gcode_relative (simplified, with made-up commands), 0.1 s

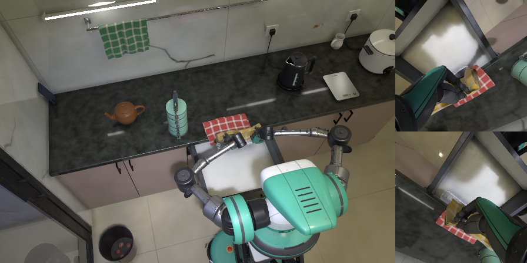R 542 -105 997, 91 -1 -42, -42 0 -91, 0, tips 14 41 125, 26 50 125, 7 53 126, -10 43 56, -22 42 51. L 544 75 998, 91 -1 -41, 41 0 91, 0, tips 13 -37 126, 25 -46 124, 7 -50 127, -10 -43 56, -22 -42 51. Base. Camera -283 444 2518, 50 -13 -85, -25 -97 -1

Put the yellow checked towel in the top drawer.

T1 G91 G1 X0.2 Y0.0 Z-5.2
T2 G91 G1 X-0.2 Y0.3 Z-5.2
